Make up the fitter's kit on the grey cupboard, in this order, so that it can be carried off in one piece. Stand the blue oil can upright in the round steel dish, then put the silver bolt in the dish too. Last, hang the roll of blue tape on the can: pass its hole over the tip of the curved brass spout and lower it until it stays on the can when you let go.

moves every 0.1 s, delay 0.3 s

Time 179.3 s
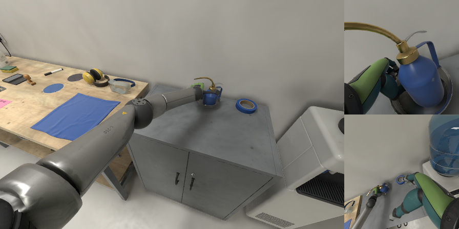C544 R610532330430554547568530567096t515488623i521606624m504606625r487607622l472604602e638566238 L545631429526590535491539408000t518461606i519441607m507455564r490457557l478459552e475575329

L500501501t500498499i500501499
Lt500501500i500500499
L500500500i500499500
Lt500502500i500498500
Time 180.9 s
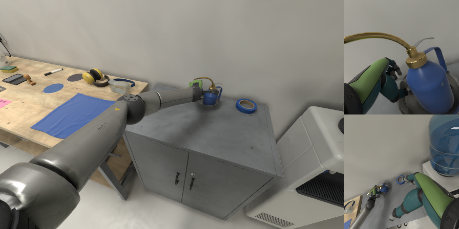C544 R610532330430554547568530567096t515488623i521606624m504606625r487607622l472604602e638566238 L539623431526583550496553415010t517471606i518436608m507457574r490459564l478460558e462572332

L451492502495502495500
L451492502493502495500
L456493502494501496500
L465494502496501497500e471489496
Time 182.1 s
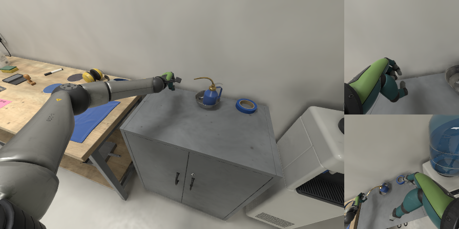C544 R610532330430554547568530567096t515488623i521606624m504606625r487607622l472604602e638566238 L502614432538582543501546411008t517470606i518436608m507457574r490460566l478461560e426564332

Ri502500500m501500500r500462496l502480507
Rm502500500r502437471l505448498
Rm502500500r502448450l507438471
Ri501500500r502475452l505460452
Rr501496474l502487464
Rl500500483
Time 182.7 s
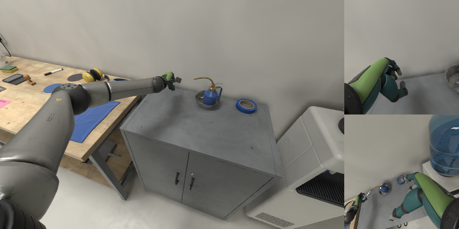C544 R610532330430554547568530567096t515488623i523606624m506606625r489544593l477551599e638566238 L502614432538582543501546411008t517470606i518436608m507457574r490460566l478461560e426564332

Rl500501496
R500505504500500499500t500505501i500491501m500494500r500500499l500501497 L494500497499499499500
R499514511499500498500t500511501i500486501m500489500 L484498492499496498500
R498524520498500496500t500511501i500487500m500488500r500500499 L472497486499493498500
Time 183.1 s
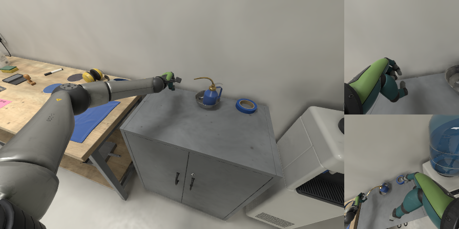C544 R610532330430554547568530567096t515488623i524605624m506606625r490540567l478538561e638566238 L502614432538582543501546411008t517470606i518436608m507457574r490460566l478461560e426564332

R497534527498500494500t500513500i500489500m500488500 L462496481499491498500
R496539532498500492500t500512500i500488500m500488500 L455495478498490497500e459495483
R496540532498500492500t500512500i500487500m500488500 L454495477498490497500e460493482
R497541533498500493500t500513500i500488500m500488500 L454495477497489497500e462494480
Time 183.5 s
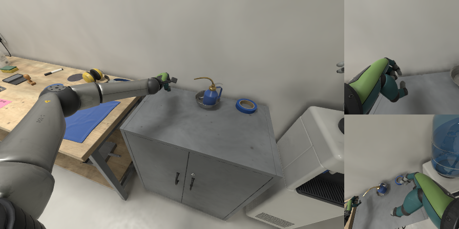C544 R609542338433559546570527566075t515501624i524589625m506593625r490540566l478539560e636570241 L491612426536582545511544411008t517470606i518436608m507457574r490460566l478461560e415564328

R497540532498500493500t500511500i500495500m500488500 L454496477497489497500e464495478
R497539532498500492500t500509500i500496500m500495500 L454496477498489497500e466495477
R497539532498500492500t500502500m500495500 L454495477498489497500
R497540532498500493500t500502500i500498500 L455495477497490497500
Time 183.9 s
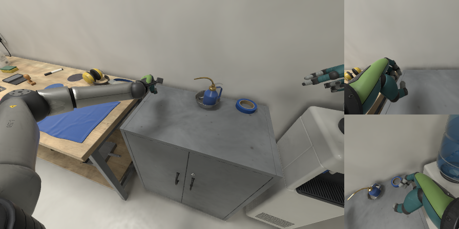C544 R608560352440567543572522566044t515516624i524575625m506577625r490540566l478539560e632575248 L471610416532582548527540413008t517470606i518436608m507457574r490460566l478461560e398561319

R497540532498500493500t500506499i500496499m500495499r500500499l501500499 L455495477497490497500
R497540532498500492500t500501500i500499500m500499500r500501500l501500500 L454495477498489497500
R497540532498500492500 L454494478498489497500
R497540533498501492500t500498500 L454494478498489497500
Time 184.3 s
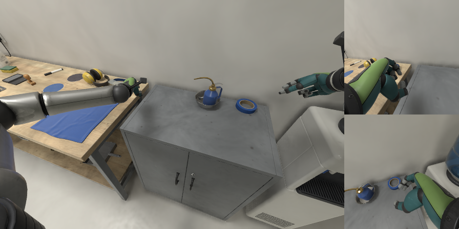C544 R606578367448575540573516566035t515521624i524572625m506572625r490540566l478539560e626579256 L451607406528582550543536417008t517470606i518436608m507457574r490460566l478461560e385559307

R497540533498501492500 L455495477497489497500
R497539532498500493500e479502523 L455495477497489498500
R497540532498500493500e477500524 L455495477498489498500
R497540533498501492500 L454494477498489497500
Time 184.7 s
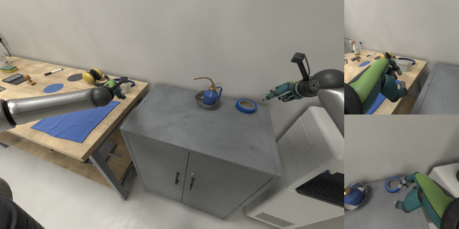C544 R605596381457582538575509566035t515521624i524572625m506572625r490541566l479539560e618582265 L431605396523582552558532425008t517470606i518436608m507457574r490460566l478461560e374557293

R496540533498501492500 L453494478498489497500
R497535529498500493500 L454495478498489497500
R498527523499500494500 L454495477498489497500
R499516515 L461495480498491497500e491498469
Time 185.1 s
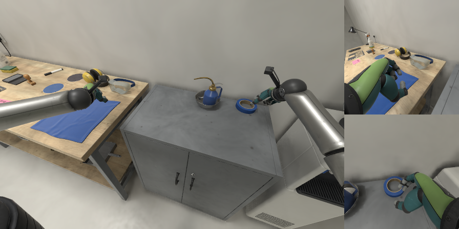C544 R604613395466588534575503566036t515521624i524572625m506572625r490541566l479539560e606582276 L411602386518583553571527435008t517470606i518436608m507457574r490460566l478461560e367554279

R500508507500501498500 L469496484498493498500
L480497490499495499500
R500500501 L490499495
hold
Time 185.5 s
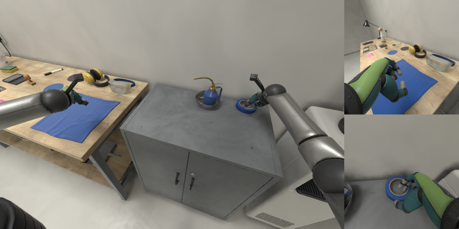C544 R603622401471590533575500566036t515521624i524572625m506572625r490541566l479539560e597581283 L394600377514583553580522445008t517470606i518436608m507457574r490460566l478461560e363552265

hold
L500500500
hold
hold
R495507503
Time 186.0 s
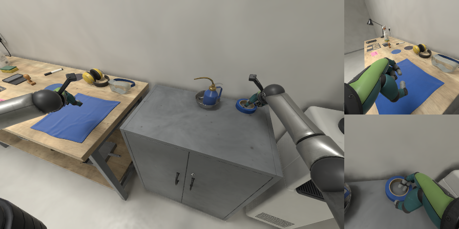C544 R603622402472590533576500565036t515521624i524572625m506572625r490541566l479539560e596581283 L392600375513584554581522446008t517470606i518436608m507457574r490460566l478461560e363552263

R491514505500500501500
R492516504
R497516501
R500516500
R500515500
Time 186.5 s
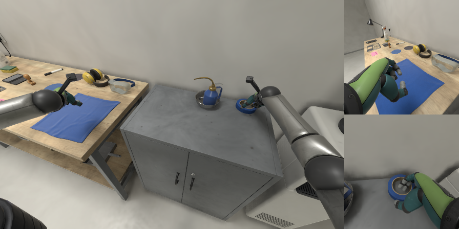C544 R601627403471590533576500566036t515521624i524572625m506572625r490541566l479539560e593582285 L392600375513584554581522446008t517470606i518436608m507457574r490460566l478461560e363552263

R500509500
R500504500
hold
hold
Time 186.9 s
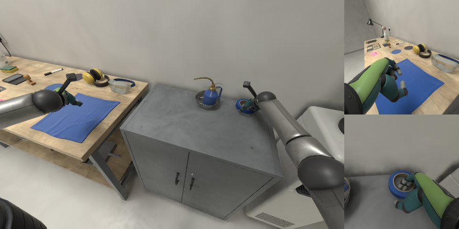C544 R600633403471590533576500566036t515521624i524572625m506572625r490541566l479539560e591583285 L392600375513584554581522446008t517470606i518436608m507457574r490460566l478461560e363552263

hold
R500501500
R500503500
hold
Rm500501500
hold
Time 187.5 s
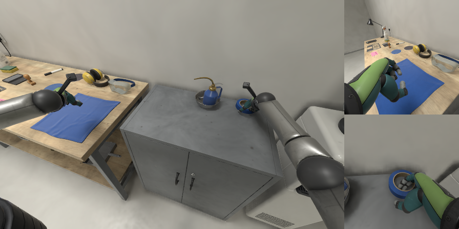C544 R600633403471590533576500565036t515521624i524572625m506572625r490541566l479539560e590583285 L392600375513584554581522446008t517470606i518436608m507457574r490460566l478461560e363552263

hold
Rt500504500i500495500m500496500
Rm500496501
Ri500495500
Rt500503500i500495500m500496500
Rt500503500i500495500m500495500
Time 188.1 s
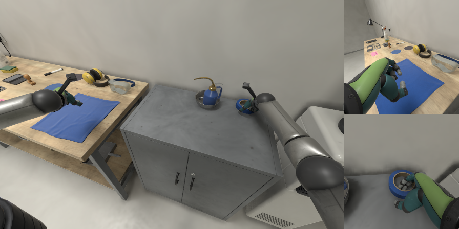C544 R601633403471590533576500565030t515524624i524568625m506570625r490541566l479539560e590583285 L392600375513584554581522446008t517470606i518436608m507457574r490460566l478461560e363552263

Rt500503500i500495500m500495500
Rt500503500i500495500m500495500
Rt500503500i500494500m500495500
Rt500503500i500494500m500495500
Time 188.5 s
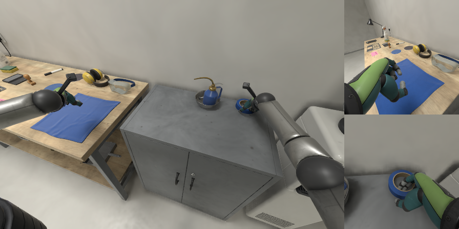C544 R601633403471590533576500565022t515527624i524563626m507565625r490541566l479539560e590583285 L392600375513584554581522446008t517470606i518436608m507457574r490460566l478461560e363552263

Rt500504500i500499499m500495500
Rt500499500i500500499m500495500
Rm500495500
Rt500511497i499493498m499496498r500500499l500500499
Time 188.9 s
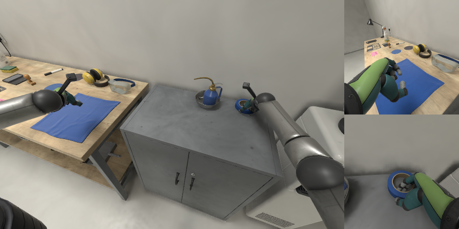C544 R601633403471590533576500565015t515529624i524558626m507560625r490541566l479539560e590583285 L392600375513584554581522446008t517470606i518436608m507457574r490460566l478461560e363552264

Rt502525492i498488496m499492495r500500497l500500497
Rt503533487i497484494m499488493
Rr500500497l501500497
Rt503530488m499487494r500500497l501501497
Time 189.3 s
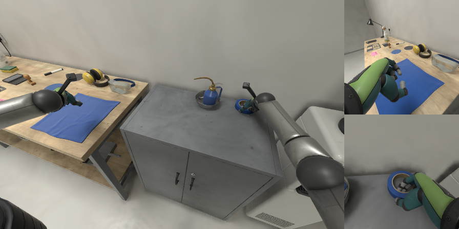C544 R600633403471590533576500565012t515530624i524557625m506558625r490541565l479539559e590583285 L392600375513584554581522446008t517470606i518436608m507457574r490460566l478461560e363552263

Rr500500497
Rm498487493r500500497l500500498
Rr500500497l500500498
hold
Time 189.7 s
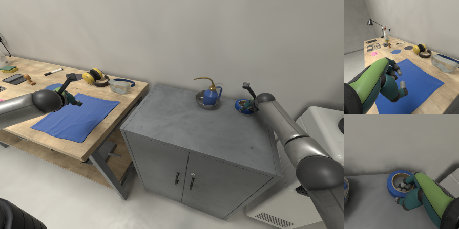C544 R600633403471590533576500565011t515531624i525557625m508558625r490540561l479540555e590583285 L392600375513584554581522446008t517470606i518436608m507457574r490460566l478461560e363552264

R500497499r500501497l500501498
R499488498
R497475496t504527489i496486494m498488494
R495464495500500499500t503521493i497489496m499491496r499501499l500501499e518493493
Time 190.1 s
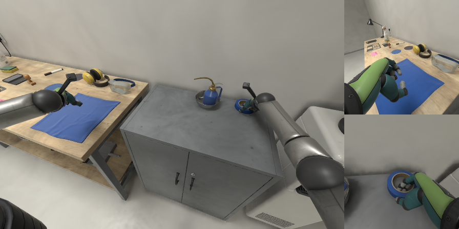C544 R600633403471590533576500565011t515531624i525557625m507558625r490541558l479540552e591583285 L392600375513584554581522446008t517470606i518436608m507457574r490460566l478461560e363552263

R490459495500499498500t503522492i497488495m499490495
R481458496501497496500t503525490i498486494m499489494r499501499
R472460497501496494500t504528489i497484494m499487494r500501499
R467462497501496491500t504529488i497483493m499487493
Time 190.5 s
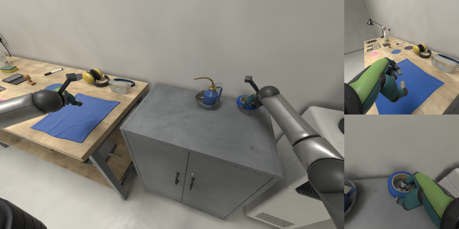C544 R598619401472590533575499566012t515531624i523557625m507558625r490542556l478541551e597581282 L392600375513584554581522446008t517470606i518436608m507457574r490460566l478461560e363552263

R462463498501495490500r500501500
R461465499500494491500e494485509
R461464499500494491500e491482510
R459466498501494490500e488483511
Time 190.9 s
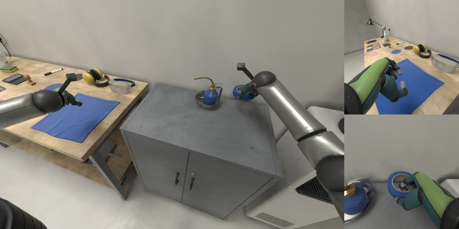C544 R585603399481592533570489570011t515531624i524557626m506558625r490543556l478542551e597578284 L392600375513584554581522446008t517470606i518436608m507457574r490460566l478461560e363552263

R458468498501494490500
R457470499501494489500
R454472499501494488500
R453477498501494489500
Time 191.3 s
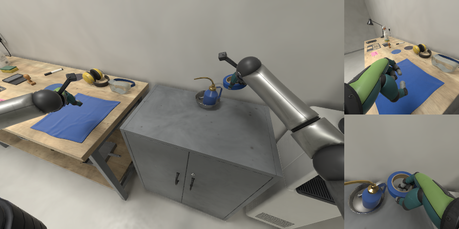C544 R567588398492594533562478576011t515531624i525557626m506558625r490543556l478542551e593571288 L392600375513584554581522446008t517470606i518436608m507457574r490460566l478461560e363552263

R451480497501493488500e476484512
R450484497501493487500e474482511
R447487498501493487500e473475510
R448490498501493487500e473468509
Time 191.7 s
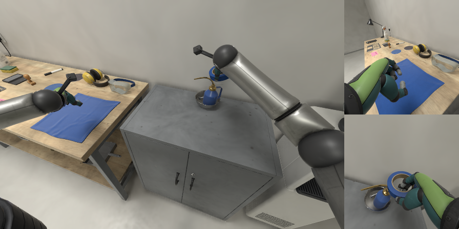C544 R547577397505594535549467581011t515531624i525557626m506558625r490543556l478542551e582564293 L392600375513584554581522446008t517470606i518436608m507457574r490460566l478461560e363552263

R451499496502493487500e472470507
R454514494502495486500e470486505
R462523494503497487500e471502504
R475524495503498491500e479510502
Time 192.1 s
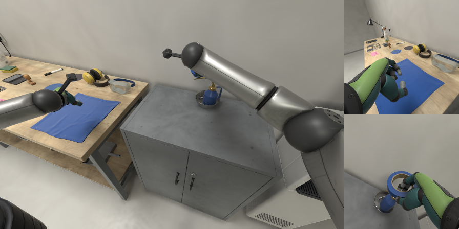C544 R526574396520590539533457584011t515531624i525557626m506558625r490543556l478542551e570552297 L392600375513584554581522446008t517470606i518436608m507457574r490460566l478461560e363552264

R488519497501499495500e489509501
R496510499500500498500
R498503499t503529488i496483492m500487494
hold
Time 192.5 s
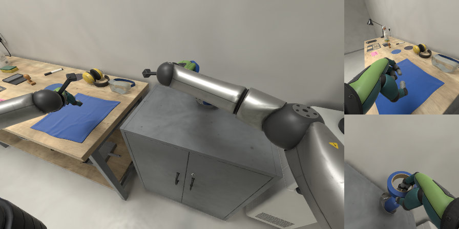C544 R514583394532585542523450583011t515531624i525557626m506558625r490543556l478542551e561554298 L392600375513584554581522446008t517470606i518436608m507457574r490460566l478461560e363552263

hold
hold
R506504501500499500500
R513508503500497500500t506529488
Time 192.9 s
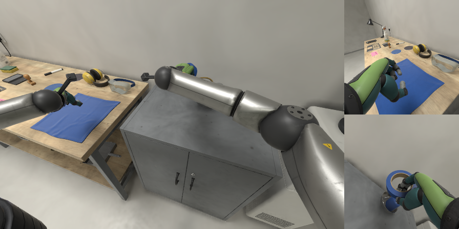C544 R514584393532585542523450583011t514531624i525556625m508559626r490543556l478542551e560555298 L392600375513584554581522446008t517470606i518436608m507457574r490460566l478461560e363552263

R521512504499496500500
R524513505499496500500
R527512507
R529510509500499501500
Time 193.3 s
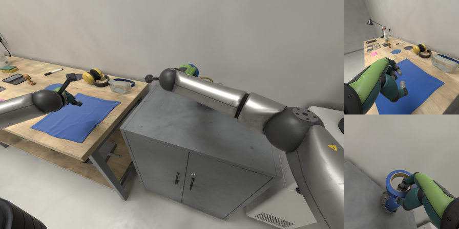C544 R519587394531585543520450584011t514531624i526556625m508559626r490543556l478542551e566556298 L392600375513584554581522446008t517470606i518436608m507457574r490460566l478461560e363552263

R530507509499500504500e519501496
R533504510498500506500
R534503511497500509500t507529488i495484492m497486492
R534507511496500513500
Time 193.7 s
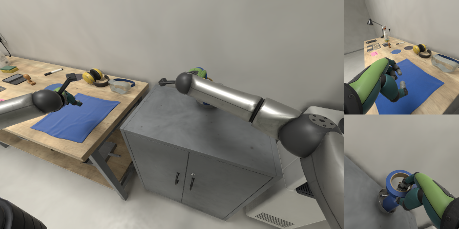C544 R533592399527587542520452586011t514531624i526556625m508559626r490543556l478542551e575559296 L392600375513584554581522446008t517470606i518436608m507457574r490460566l478461560e363552263

R529508510496500516500
R525507509495500517500
R518506506496500514500
R513504504497500510500
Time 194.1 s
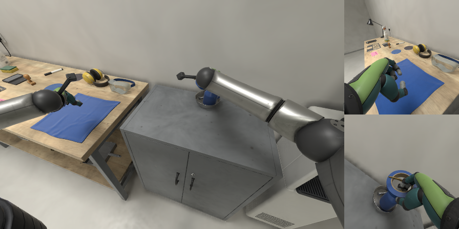C544 R544595403512592537527461588011t516530624i526556625m505558625r490543556l478542551e583561293 L392600375513584554581522446008t517470606i518436608m507457574r490460566l478461560e363552263

R507502502499500506500i494483492m500488494
hold
hold
hold
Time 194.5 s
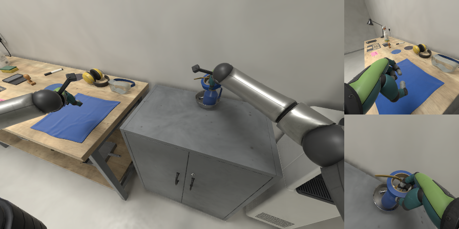C544 R550597405496595532533471590011t516530624i526556625m505558625r490543556l478542551e586563292 L392600375513584554581522446008t517470606i518436608m507457574r490460566l478461560e363552263

R507502503497503506500
R514504506493505513500
R516504506492504516500
R515504505493503517500
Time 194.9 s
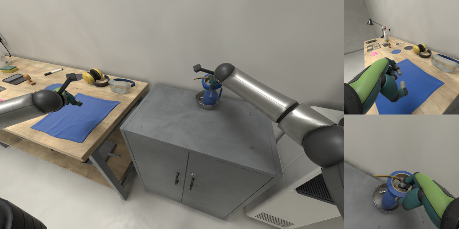C544 R551597405493595531535473590011t516530624i525556625m506558625r490543556l478542551e586563292 L392600375513584554581522446008t517470606i518436608m507457574r490460566l478461560e363552263

R515504505494502517500
R514504505494501517500
R512505504494500517500
R508505503495500516500
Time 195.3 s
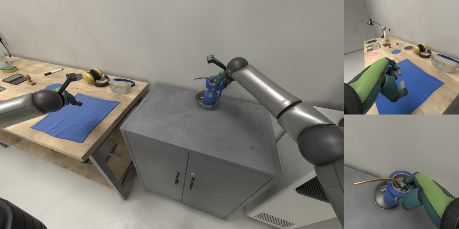C544 R557599408471594520544494590011t517530624i525556625m506558625r490543556l478542551e583564293 L392600375513584554581522446008t517470606i518436608m507457574r490460566l478461560e363552263

R504503502498501510500
R502501501
R502500500500500500500
hold
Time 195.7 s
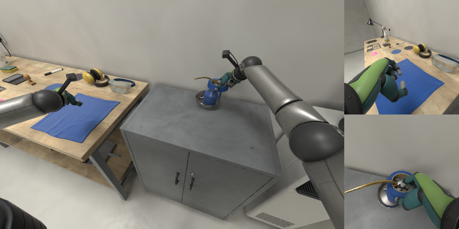C544 R559601409451586514544510589011t516530624i525556625m506558625r490543556l478542551e579563295 L392600375513584554581522446008t517470606i518436608m507457574r490460566l478461560e363552263

Rt504530488i495482492
Rt503523492i496486494m500491496
Rt501508498i498495498m500497499
Rt500499500i500501500m499500500
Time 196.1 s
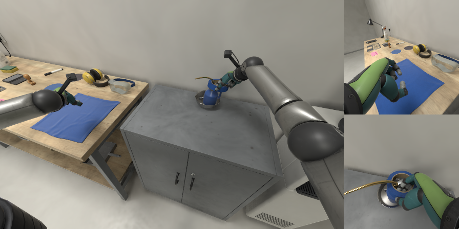C544 R559601409451586513543511590011t516530624i525556625m506558625r490543556l478542551e579563295 L392600375513584554581522446008t517470606i518436608m507457574r490460566l478461560e363552263

Rt500499500i500501500m499501500
R500500500t501499500i501502500m500502500
Rt501498499i500502499m500502499
Rt500495499i500508499m500506499r500499501l500499501
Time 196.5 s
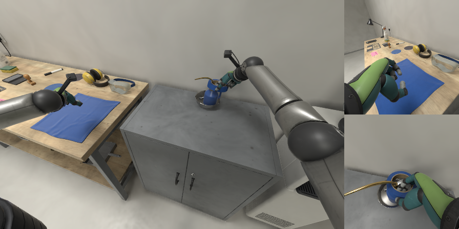C544 R560601409451586514543510589016t516528624i525558625m506560626r490543556l478542551e579563295 L392600375513584554581522446008t517470606i518436608m507457574r490460566l478461560e363552263

Rt499495500i499510500m500508500r500500503
Rt499497501i499508501r500499504l501498505
Rt499500501r500498507l501499504
R500498500
